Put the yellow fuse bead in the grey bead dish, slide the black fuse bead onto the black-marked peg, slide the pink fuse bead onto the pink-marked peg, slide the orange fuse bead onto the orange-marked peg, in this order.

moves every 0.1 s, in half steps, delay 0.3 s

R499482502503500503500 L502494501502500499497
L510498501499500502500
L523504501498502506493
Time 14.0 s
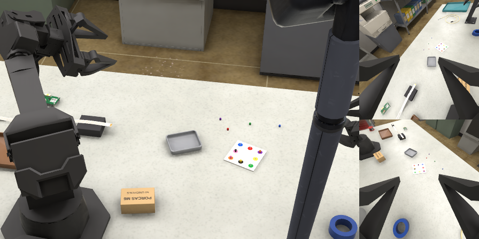C541 R568695468435556552562500578066 L460670496574552542530531410066

L542514498494502513500
L561520498490504518493
L581528495487506523500
L599534497487508528491
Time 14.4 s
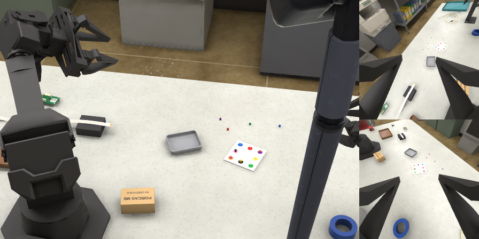C541 R568695468435556552562500578066 L463672496573555541529529409058

L613544499484512531500
L626550498484512533492
L633558496483514535500
L637564496483514535492
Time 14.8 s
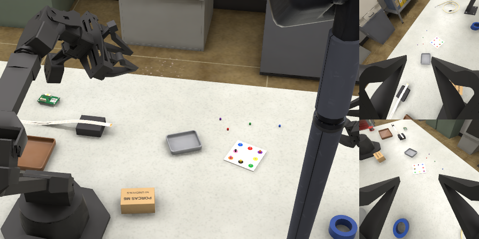C541 R568695468435556552562500578066 L476678495565569532524522405042

L635570495481514534500
L635576495482512532493
L631584496482512532500
L625590496482510530495
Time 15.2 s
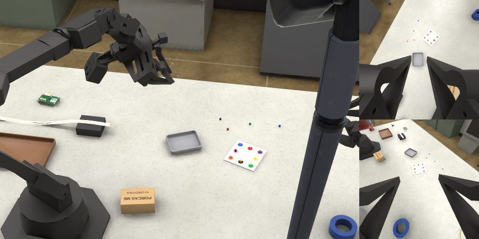C541 R568695468435556552562500578066 L498691494550585518514512402022

L614600497484510526500
L603610498484508524500
L587614497488506517500
L573612499493504510500
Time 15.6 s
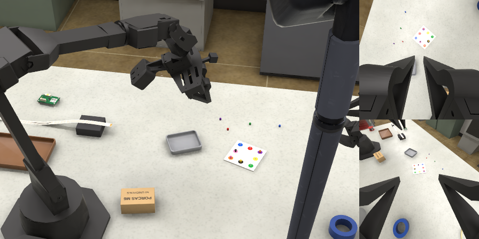C541 R568695468435556552562500578066 L515705493537593507508505400015

L554600500
L541586502
L529566502
L516550501
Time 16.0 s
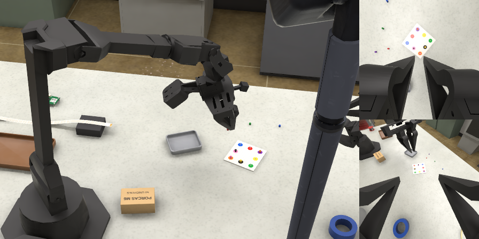C541 R568695468435556552562500578066 L526724492527596501505499400015

L507536498
L505522497
L503512497
hold
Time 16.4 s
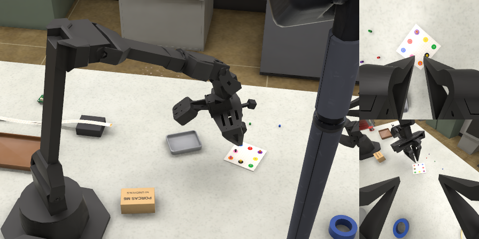C541 R568695468435556552562500578066 L529733492528596501505500400015

L502502499
hold
hold
hold
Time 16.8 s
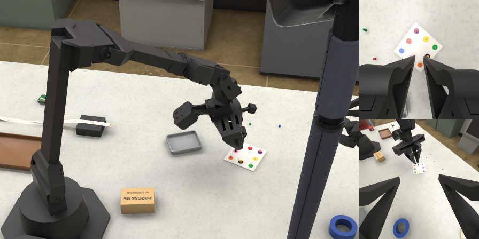C541 R568695468435556552562500578066 L529735492528596501505500400015

L507496485503504497500
L510496474504508495500
L509504471504510495500
L507508477504508495500
L504510487504506495500
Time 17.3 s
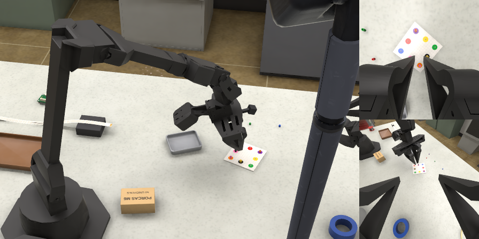C541 R568695468435556552562500578066 L529735491528596501504500400015

L503510490
L502508494
L504506495
L503504497
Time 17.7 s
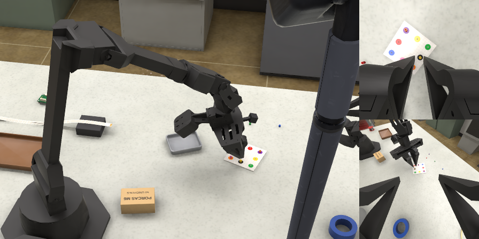C541 R568695468435556552562500578066 L530738488530595501500501400015

hold
hold
hold
hold
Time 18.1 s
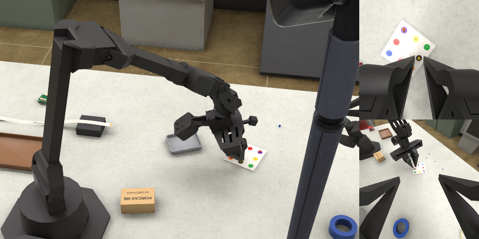C541 R568695468435556552562500578066 L530739487530595501500502400015

L502504499
L504506499
L506508500
L506508502
hold
L506500502501500498485
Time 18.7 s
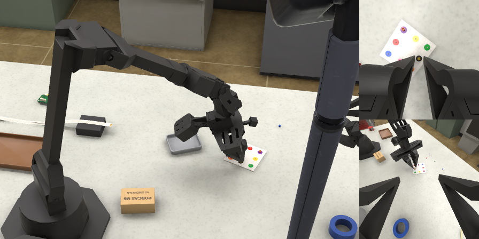C541 R568695468435556552562500578066 L530740487530595501500501400015

L506494502
L506492502
hold
hold
hold
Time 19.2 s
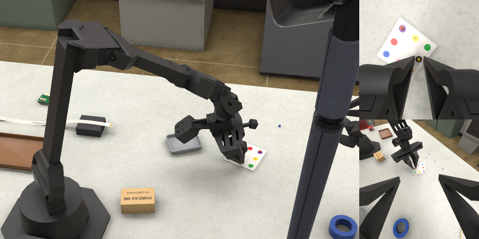C541 R568695468435556552562500578066 L530741487530595501500501400015

hold
hold
hold
hold
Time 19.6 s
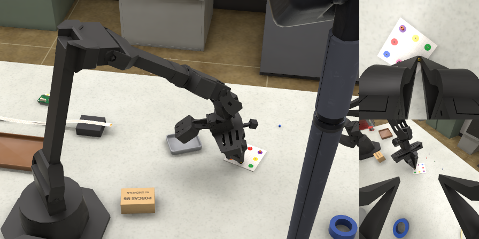C541 R568695468435556552562500578066 L530741487530595501500501400004

L506480506
L508468509
L512452510
L513440512
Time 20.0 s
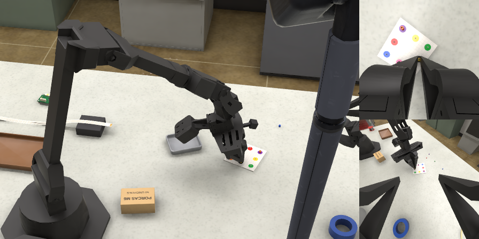C541 R568695468435556552562500578066 L530741487529596501500501400004

L513434512
L507430512
L491436516505494491500
L473444521505490491500
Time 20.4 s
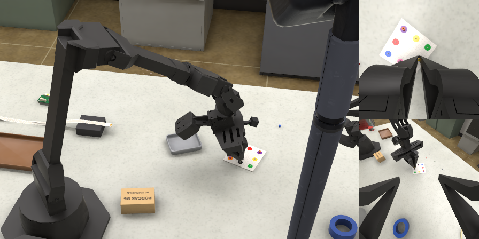C541 R568695468435556552562500578066 L530738488527596499500499400004

L447452530504482493500
L424460538504476495500
L408466547504468495500
L400472555504466495500
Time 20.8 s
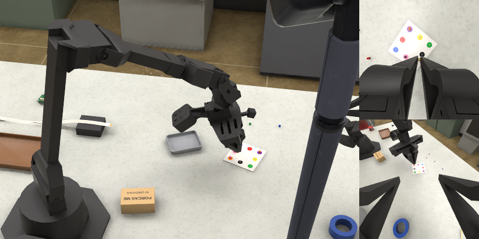C541 R568695468435556552562500578066 L526734490527596501503500400004

L402476554504466495500
L412480549506470495500
L430484539506478495500
L446488532506486495500
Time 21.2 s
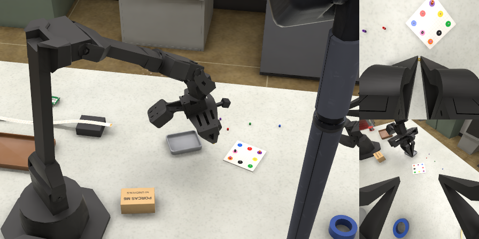C541 R568695468435556552562500578066 L511733497526596505520499402004

L463490524
L476488518
hold
L495480509
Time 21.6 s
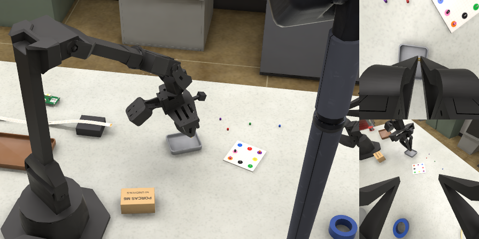C541 R568695468435556552562500578066 L501734502525597507529500404004

hold
hold
hold
L503492503
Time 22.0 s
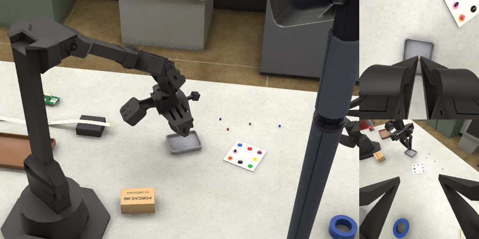C541 R568695468435556552562500578066 L499735503525597507530500404004

L501504502
L501516502
L500524500
L499528502
L499526502
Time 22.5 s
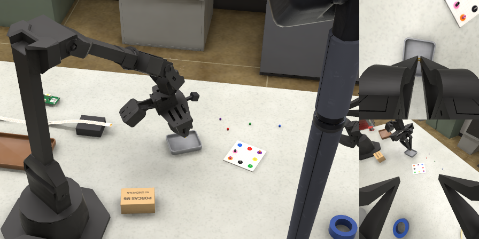C541 R568695468435556552562500578066 L499736503527596509530501404004

L499520502
L498514501
hold
hold
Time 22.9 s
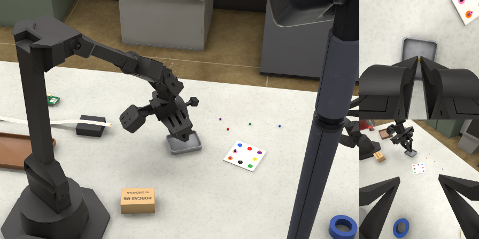C541 R568695468435556552562500578066 L499740503527596509530501404004

hold
hold
L500500500500498500510
L500498500
L500496500
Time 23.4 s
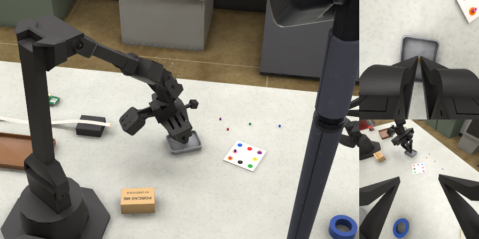C541 R568695468435556552562500578066 L499740503527596509530501404004

L500494500
hold
L502490501
L507482504
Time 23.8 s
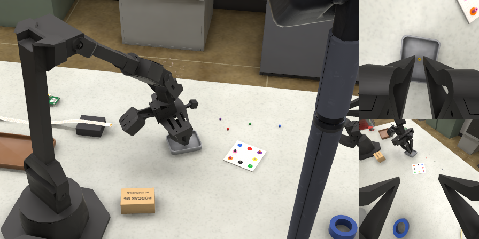C541 R568695468435556552562500578066 L498741503526596509530501405014

L512472508
L517458512
L519446512
L527434506504504495500
L541426502506510494500
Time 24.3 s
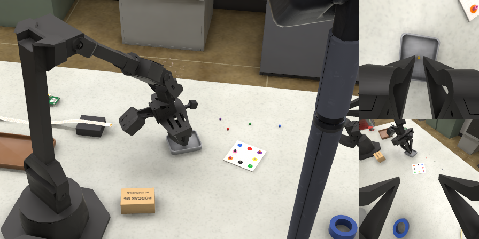C541 R568695468435556552562500578066 L498740503525596508531500405014

L564438494507516492500
L586454486507522490500
L601470483507526490500
L607486478504530493500
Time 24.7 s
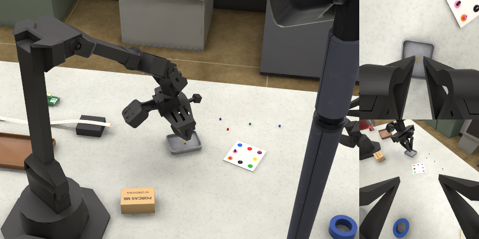C541 R568695468435556552562500578066 L501735502524597506528499404014

L605498477504530495500
L599500478502528494500
L579504482
L557506486501510496500
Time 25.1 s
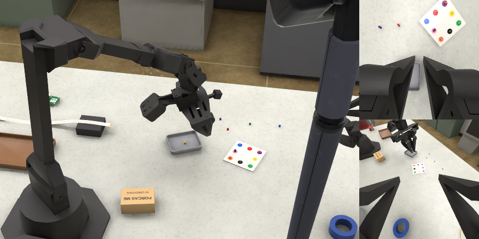C541 R568695468435556552562500578066 L515731499529596505515501401014

L535512494
L523518499
L518520503
L513520504
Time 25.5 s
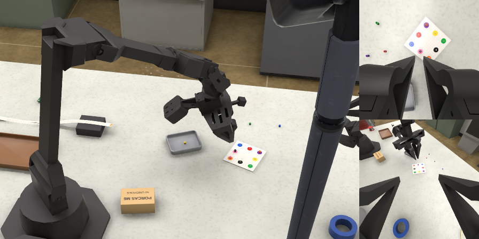C541 R568695468435556552562500578066 L525733496530595502505501400014

L510518503
L506516502
L504512499
L502508499
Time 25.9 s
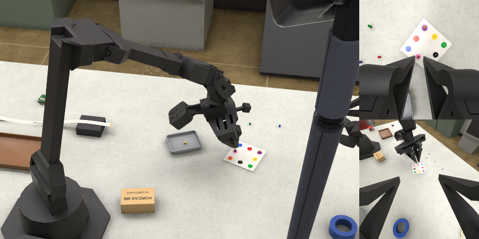C541 R568695468435556552562500578066 L527737496531595502505501400014

hold
hold
hold
hold
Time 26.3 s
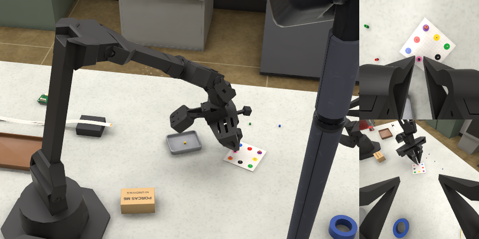C541 R568695468435556552562500578066 L528739496531595503505501400014

hold
L502502501
L503502503
L503504505
L504502507
hold
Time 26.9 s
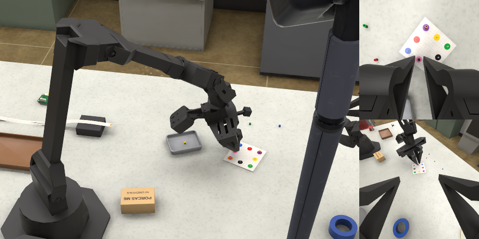C541 R568695468435556552562500578066 L528740496531595503505501400014

L504494507501500498486
L506490506
L506488506
hold
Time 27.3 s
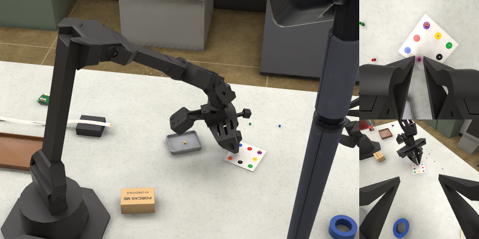C541 R568695468435556552562500578066 L527741496530595502504501400011

hold
hold
L508476507
L510464509
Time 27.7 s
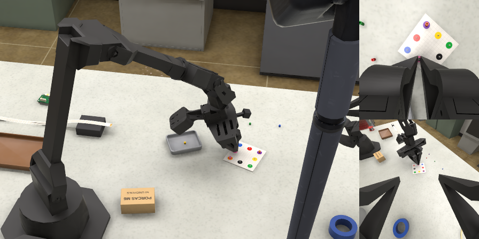C541 R568695468435556552562500578066 L527741496530595502504501400004

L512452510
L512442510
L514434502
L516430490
